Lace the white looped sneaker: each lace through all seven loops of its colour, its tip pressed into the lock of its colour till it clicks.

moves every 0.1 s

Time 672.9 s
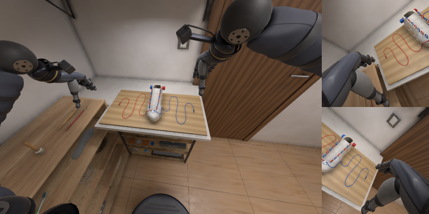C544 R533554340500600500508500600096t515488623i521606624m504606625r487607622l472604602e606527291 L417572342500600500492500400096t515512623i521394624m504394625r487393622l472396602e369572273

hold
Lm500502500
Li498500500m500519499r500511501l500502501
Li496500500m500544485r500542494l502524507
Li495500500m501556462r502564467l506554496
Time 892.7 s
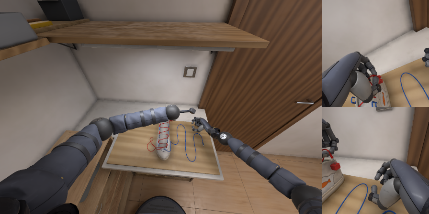C544 R551655364433569529510469595005t518532607i518562608m507543574r490540566l478539560e612606258 L519637368507599510503510401000t518464606i519446607m507456567r490459559l478460554e438591313

R491510507509502490500e504481525 L494503509498495516500
R497507504506502494500e501490514 L494503509499495515500
R498505501e499498505 L495504506499496512500
Re499499502 L497504503499498508500
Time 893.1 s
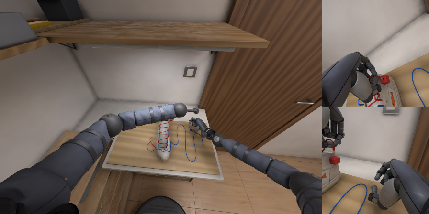C544 R549659366441572537508459591005t518532607i518562608m507543574r490540566l478539560e613601265 L515639371485599508508509401000t518464606i519446607m507456567r490459559l478460554e448588315

L498505501500499504500
L499504500
hold
L500500500500500500500
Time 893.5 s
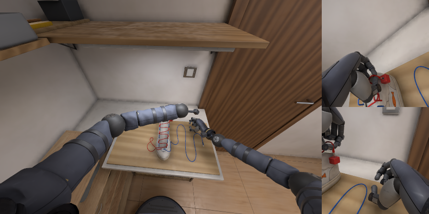C544 R549659366441572537509460591005t518532607i518562608m507543574r490540566l478539560e613601265 L515641372482598507509509401000t518464606i519446607m507456567r490459559l478460554e450588315

hold
hold
R500499499500500499500 L500501500501500500500
L500502500502500500500
R500500500 L500503500
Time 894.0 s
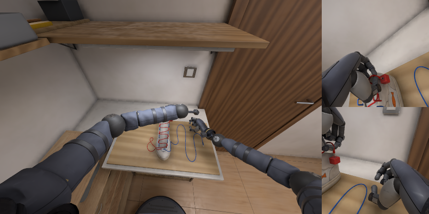C544 R549659366442572537508459591005t518532607i518562608m507543574r490540566l478539560e613600266 L515641372482598509509510401000t518464606i519446607m507456567r490459559l478460554e450588315

L500504500501500500500
L500504500
L500503500
hold
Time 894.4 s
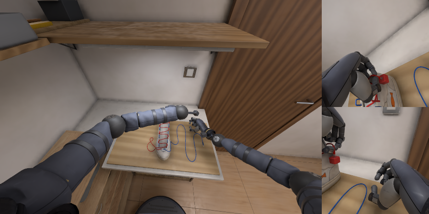C544 R549659366442572537508459591005t518532607i518562608m507543574r490540566l478539560e613600266 L515642372482598509509511401000t517464605i519446607m507456567r490459559l478460554e450589314

hold
hold
Lt501492497i501507496
L500502500t502485492i503514491
L500503500t503479487i504519486m500499499r500499499l500499499
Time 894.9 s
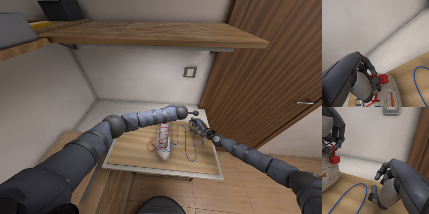C544 R549659366442572537508459591005t518532607i518562608m507543574r490540566l478539560e613600266 L515643372482598509509511401000t517463605i519447607m507456567r490459559l478460554e450589314

L499504500m500499498r500499498l500499498
L499505501m500500497
L499505501i504519485m500500497r500499498l500500498
L500506501
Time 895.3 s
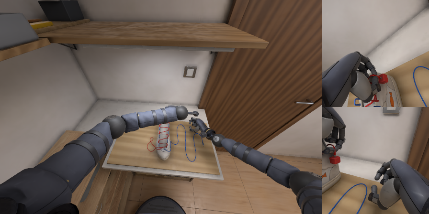C544 R549659366442572537508459591005t518532607i518562608m507543574r490540566l478539560e613600266 L515643372482598510509511401000t517463605i519447607m507456564r490458557l478459552e450589315

L499506501
L499507501
L499507501
L499508501500500501500
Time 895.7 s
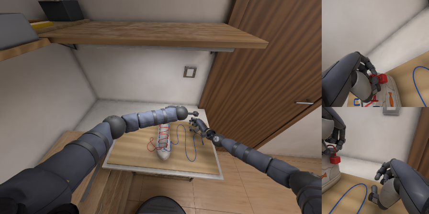C544 R549659367442572537508459591005t518532607i518562608m507543574r490540566l478539560e613600266 L515643373482598510509512401000t517463605i519447607m507456563r490457557l478459551e450590315

L499508501
L499509501
L499510501
hold
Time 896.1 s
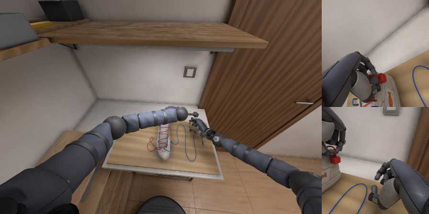C544 R549659367442572537508459591005t518532607i518562608m507543574r490540566l478539560e613600266 L515645373481598510509512401000t517463605i519447607m507456563r490457557l478459551e451590314

L499507501
hold
hold
R501500501500498499500 L499506501t502489494i502511494
R502499500500495497500e502499498 L499505501t500499500i500501500
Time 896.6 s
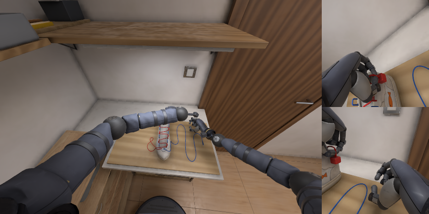C544 R549658366442572537507459591005t518532607i518562608m507543574r490540566l478539560e613601266 L515645373481598510509512401000t517463605i519447607m507456563r490457557l478459551e451590314

R505498498500492495500 Lt500502500i500499500
R506496497501490494500 L499504501t500503500i500497500
R506495495501488493500 Lt500504500i499496500
R507493493501486492500 Lt500504501i499496500
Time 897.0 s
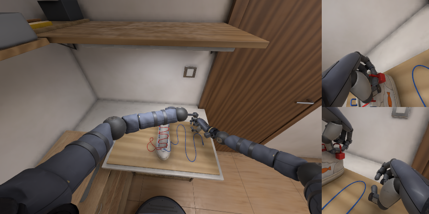C544 R551657364444577530491458590005t518532607i518562608m507543574r490540566l478539560e617590271 L515646372481598510509512401001t516466605i519444607m507456563r490457557l478459551e450590313

R507494491500485491500 Lt501503500i500497500
R509493492500485490500 L500498500t501501500i500497500m500501503r500501502l500500501
R508494492501484490500 L500497500t501499500i500497500m500500506r500500504l500501503
R508494492501484490500 L501495500t500499501m500500507r500502506l501503504e499494503
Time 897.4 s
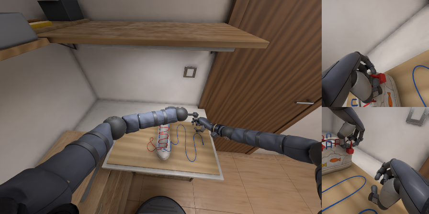C544 R555655361450584519465460585005t518532607i518562608m507543574r490540566l478539560e618574280 L515645372481598510509512401005t517468605i519440607m507456566r490458558l478459552e451590314

R508494492500484490500 L500492498500500499500m500500506r500501503l501502505
R508494492500484490500 L500488497500500498500m499500505r500500502l501500503
R507494492501484490500e495478511 L497485494499501495500m499500504r500500502l501500503
R507494492501485490500e496482508 L491484491499501491500l500500503
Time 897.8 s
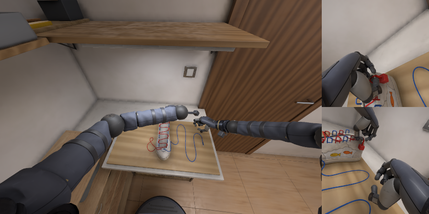C544 R559652357459591510441466573005t518532607i518562608m507543574r490540566l478539560e616562285 L515640371485598510508511401005t517467606i518439607m506456573r490458562l479461557e447588315

R507497492501485490500e496484506 L485485488499501487500r500500502l500500502
R507500492501484490500e494488508 L482485485499502484500r500500502l500500502
R507505492500484490500e494492506 L480486483499502482500
R507508492500485490500e493497508 L480486483499502482500r500501501
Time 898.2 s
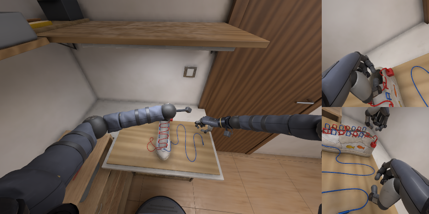C544 R563653353472596503422475557005t518532607i518562608m507543574r490540566l478539560e614557288 L509634365507599509508508401005t517467606i518439607m506456574r490459565l479461560e429590313

R507511491501485490500e494499506 L480488484498502482500r500501501
R508512491501484490500e493501507 L480492483498502482500
R507512492501484490500e493503507 L480497483498502482500
R507511492501485490500e494502506 L480503483499502481500
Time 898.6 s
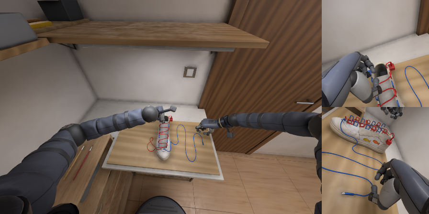C544 R566658350486599500408487537005t518532607i518562608m507543574r490540566l478539560e612557291 L501630358533594506507504400005t517467606i518439607m506456574r490460566l479461560e409593305

R507511492501486491500e495501504 L480508483499502481500
R506509493501487492500e496504504 L480510483499502482500
R504507494500490494500e498504501 L481510483499502482500
R503505496500495496500e499503501 L481512483498502481500
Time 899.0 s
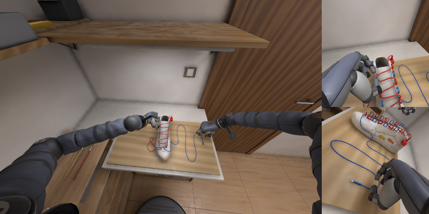C544 R570662347498600500402498519005t518532607i518562608m507543574r490540566l478539560e610559292 L494633350557582504505501400005t517467606i518439607m506456574r490460566l479461560e393596291

R501502498500498498500e500501500 L481512483499502481500
Re501501499 L481512483499502482500
L482511484499502482500
R501500500500500500500 L483510485499502483500
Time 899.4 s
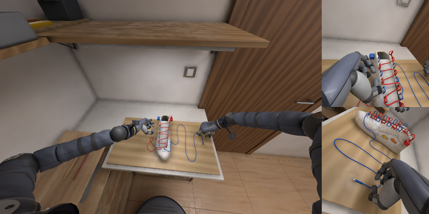C544 R570662346499600500402500517005t518532607i518562608m507543574r490540566l478539560e611559292 L487637343577564501502499400005t517467606i518439607m506456574r490460566l479461560e382596276

L486510487499502486500
L490506491499501490500
L494504494500501494500
hold
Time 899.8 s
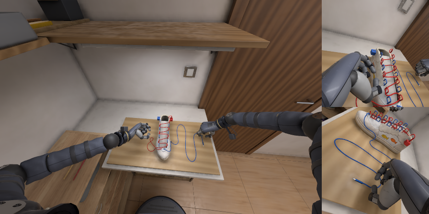C544 R570662346500600500402500517005t518532607i518562608m507543574r490540566l478539560e611559292 L482640339586551499500498400005t517467606i518439607m506456574r490460566l479461560e378597269

L500501499500500499500
hold
L500500500
R499501499
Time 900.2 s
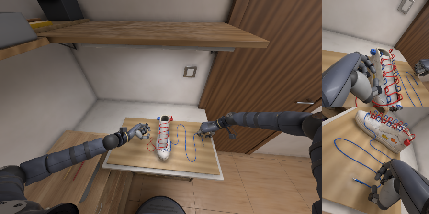C544 R570662346500600500402500517005t518532607i518562608m507543574r490540566l478539560e610559292 L482640338587550499500498400005t517467606i518439607m506456574r490460566l479461560e378597268

R499504496
R498508492e504507495
R498513489e507513491
R498515488e507514490
